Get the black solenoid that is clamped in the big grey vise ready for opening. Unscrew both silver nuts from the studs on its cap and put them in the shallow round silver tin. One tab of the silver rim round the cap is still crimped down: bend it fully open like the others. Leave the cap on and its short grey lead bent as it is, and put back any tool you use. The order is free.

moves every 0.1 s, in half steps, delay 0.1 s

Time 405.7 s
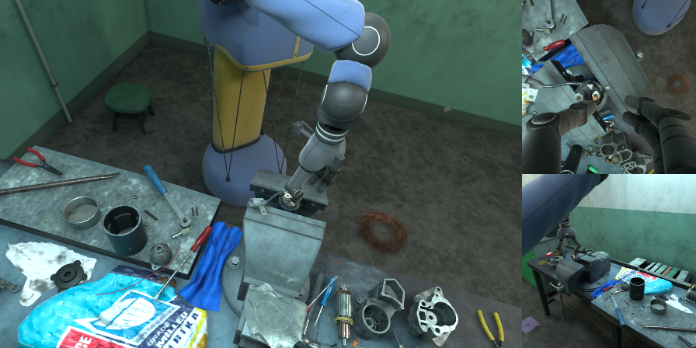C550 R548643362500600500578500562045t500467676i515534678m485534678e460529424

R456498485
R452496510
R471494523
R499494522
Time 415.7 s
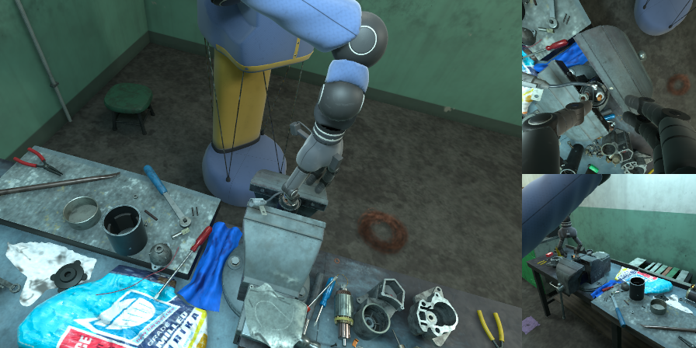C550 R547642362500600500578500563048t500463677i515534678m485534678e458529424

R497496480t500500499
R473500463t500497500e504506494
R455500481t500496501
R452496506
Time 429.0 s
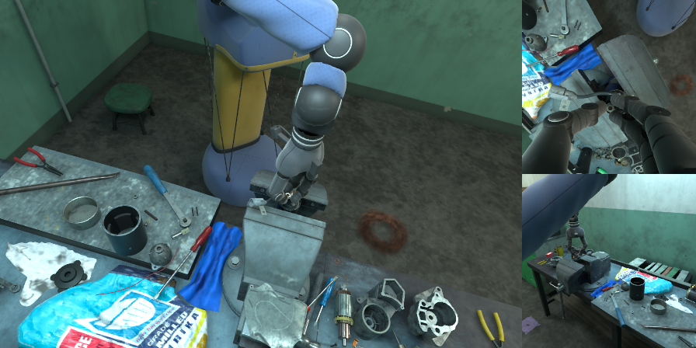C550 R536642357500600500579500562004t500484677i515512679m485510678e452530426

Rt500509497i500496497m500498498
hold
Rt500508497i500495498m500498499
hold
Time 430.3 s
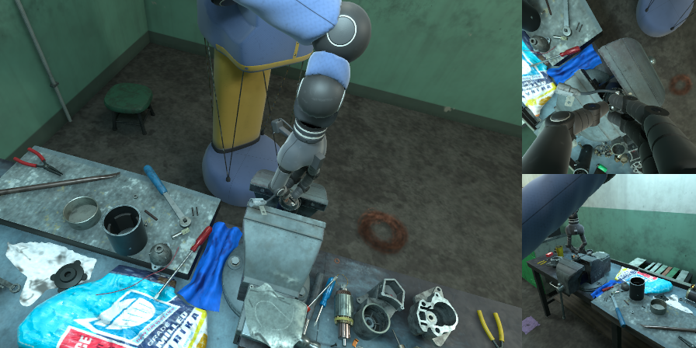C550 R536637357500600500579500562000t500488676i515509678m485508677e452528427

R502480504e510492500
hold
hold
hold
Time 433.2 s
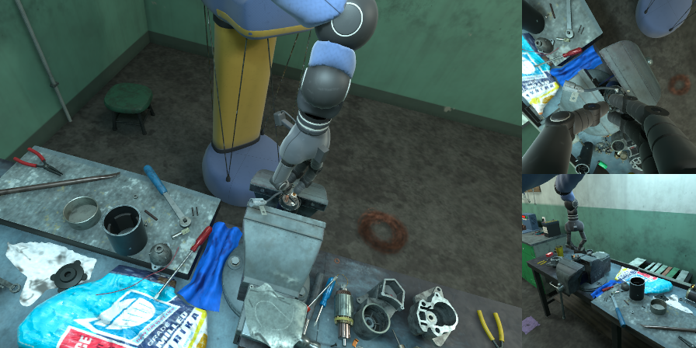C550 R536633357500600500579500562000t500488676i515509678m485508677e453506419

Re506484486
Re506484488
Re508486488
Re508488488
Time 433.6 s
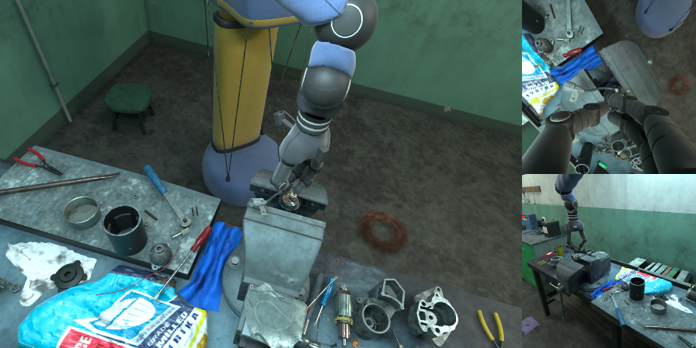C550 R536633357500600500579500562000t500488676i515509678m485508677e454501417

Re506488488
Re508486488
R502494502e508486488
Re508490488
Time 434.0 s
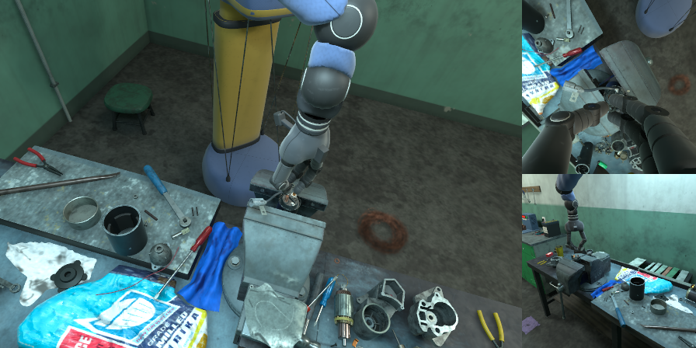C550 R536633357500600500579500562000t500488676i515509678m485508677e455496415

Re508492490
Re506494492
hold
Re506498494
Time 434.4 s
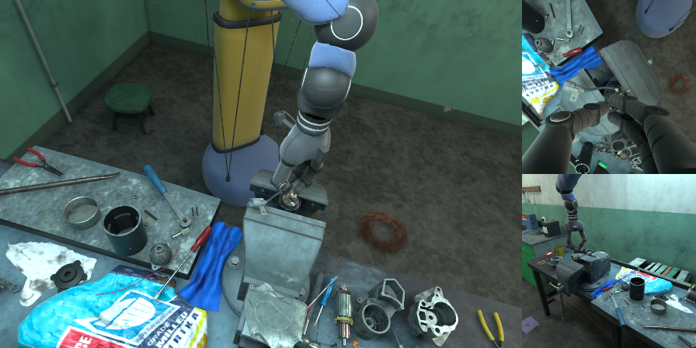C550 R536633357500600500579500562000t500488676i515509678m485508677e457493413

hold
Re506498494
hold
hold
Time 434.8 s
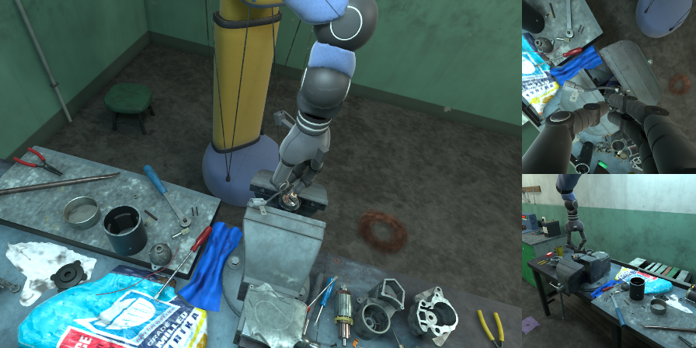C550 R536633357500600500579500562000t500488676i515509678m485508677e457491413

hold
hold
hold
R468468507500494500500e454518507
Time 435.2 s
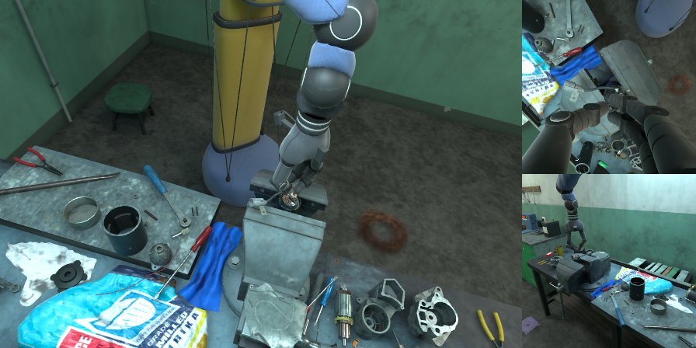C550 R536633357500600500579500562000t500488676i515509678m485508677e457491413

R434446510500486500500e405534517
R410460511500482500500e391556520
R402486511500480500500e397566523
R400504511500480502500e413550525
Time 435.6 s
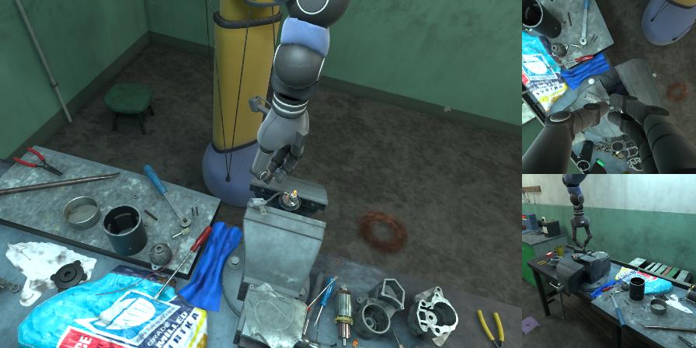C550 R521626359500600500572500570000t500488676i515509678m485508677e440497416

R400508511500480502500e425528530
R402508513500482502500e427520534
R400508513500484502500e429520536
R398510511500486500500e431522538
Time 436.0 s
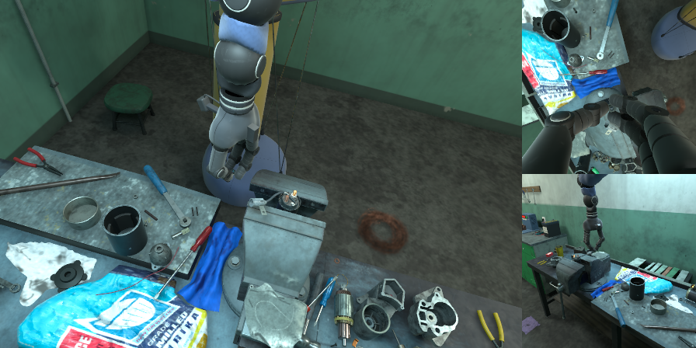C550 R499628360500600500561500579000t500488676i515509678m485508677e420505424

R398516513500486500500e435524538
R398520513500484502500
R402522511500482502500e441540538
R404526511500480502500e441548540
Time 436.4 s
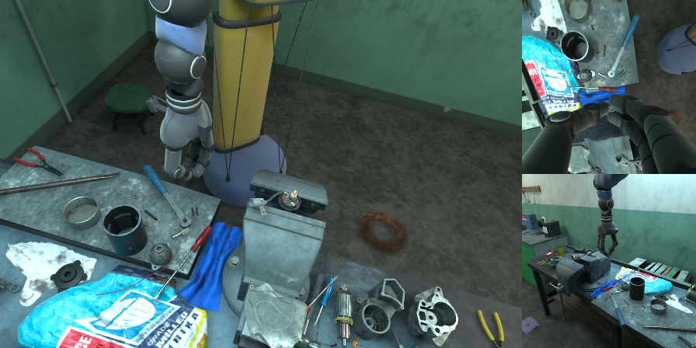C550 R476632362500600500551500586000t500488676i515509678m485508677e404509433

R404528511500478502500
R404528511500480500500
R404532513500482500500e451542542
R404532513498484502500e455540543
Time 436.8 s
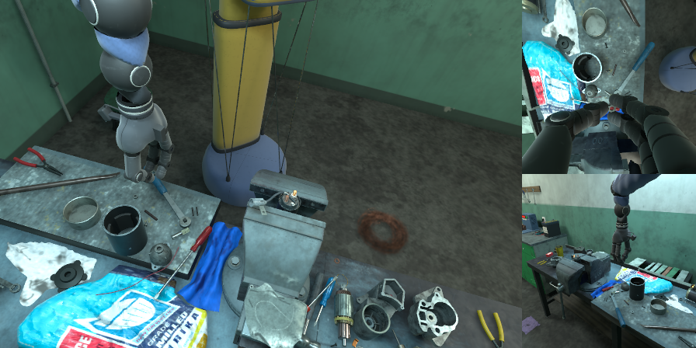C550 R455639364501600501537499593000t500488676i515509678m485508677e391518443

R404532511498484502500
R404530511500484500500
R404532511500482500500
R404532511498482502500
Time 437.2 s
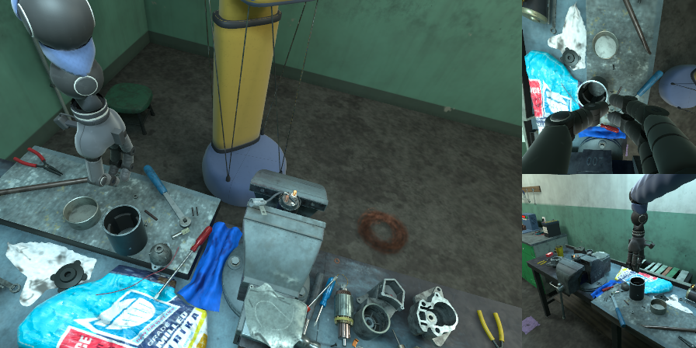C550 R433647366501600501525499597000t500488676i515509678m485508677e381526453

R406530511498482502500
R408530511498480502500
R412534511498478502500
R420548511500484502500
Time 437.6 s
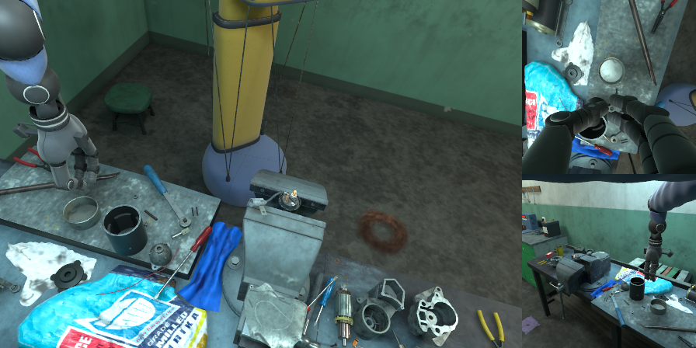C550 R412655367500600500510500600000t500488676i515509678m485508677e374531461

R430564510500490500500
R444578506498494500500
R458582505498494502500
R472566505498494502500
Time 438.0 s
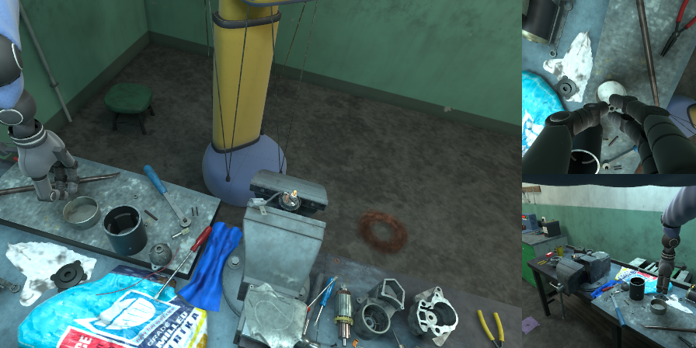C550 R398670368501600501502499600000t500488676i515509678m485508677e373533463

R484544505
R494520506
hold
R502496504
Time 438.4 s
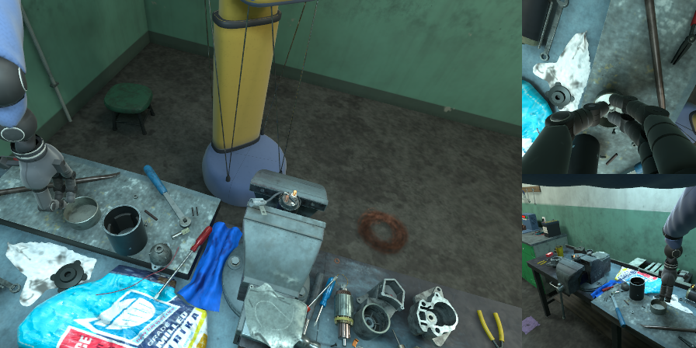C550 R395680369500600501500499600000t500488676i515509678m485508677e375534460

hold
hold
hold
hold
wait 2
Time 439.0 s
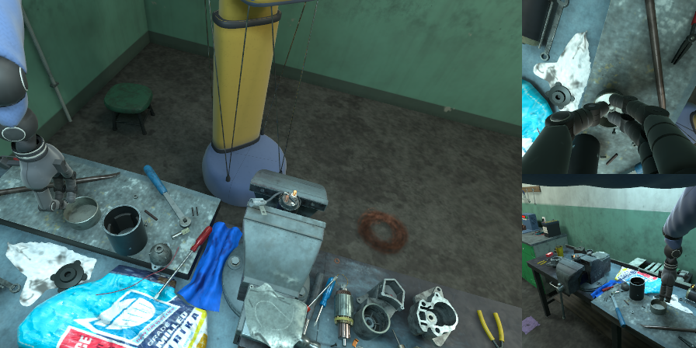C550 R395680369500600500500500600000t500488676i515509678m485508677e375534460

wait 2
R514508504
R526520505
R532526505
R528528505
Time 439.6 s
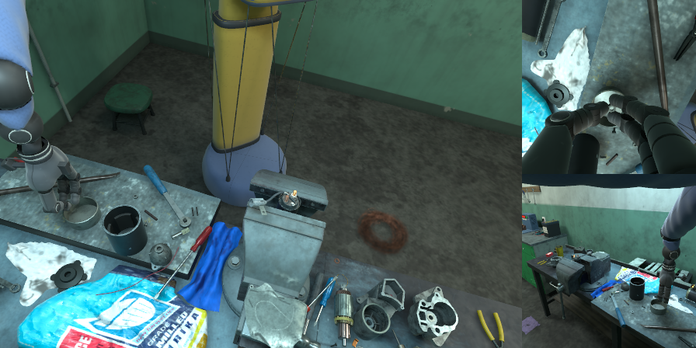C550 R397682369500600500500500600000t500488676i515509678m485508677e377534458

R518532505
R508532504
R502524504
R502510502e506526498
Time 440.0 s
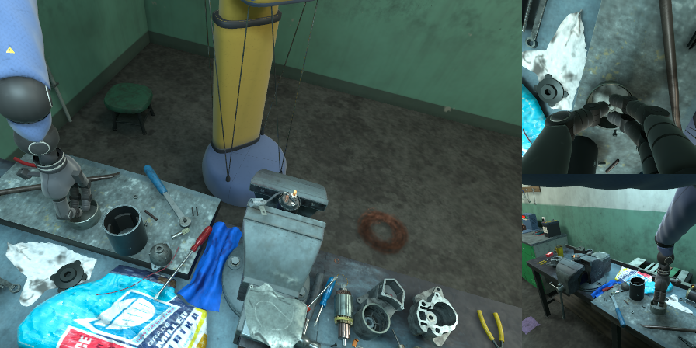C550 R401690369500600501500499600000t500488676i515509678m485508677e380535453

R502500504t500502499i500499499m500500499e502522498
R498498506t500498500i500503500m500504500e504514496
Rt500495501i500506501m500506501
Ri500506500m500506501
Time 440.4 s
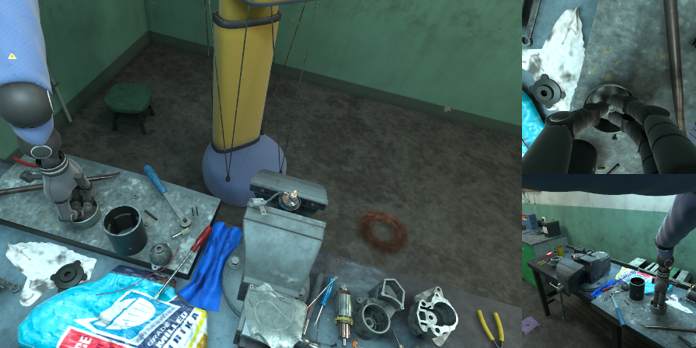C550 R401692369500600501500499600000t500488676i515510678m485510677e380537454

R502494502i500505500m500505501
Ri500502500m500502500
hold
hold
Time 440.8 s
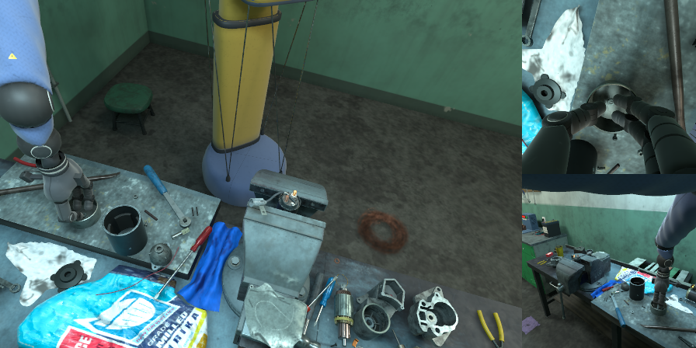C550 R401692369500600500500500600009t500484677i515516678m485515678e380537454

R500468502
R502436502500498500500t500496500i500503500m500504500
R510412504500496500500t500487500i500512500m500512500
R522400505500494500500t500481500i500518500m500519500
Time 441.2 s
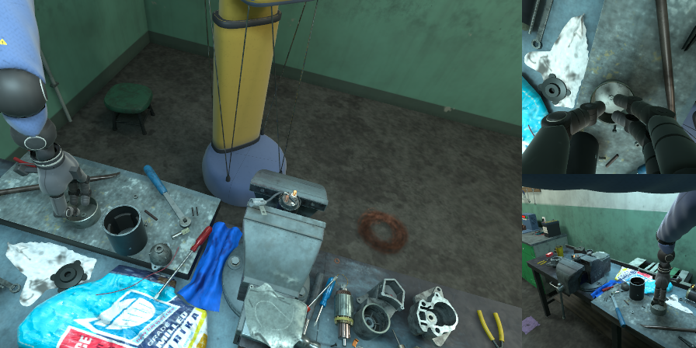C550 R402683369500600500499500600013t500481677i515517678m485517678e377536457

R532398503500490500500
R544404501502488500500i500509500m500509500
R560418500502486500500
R574432500502484500500
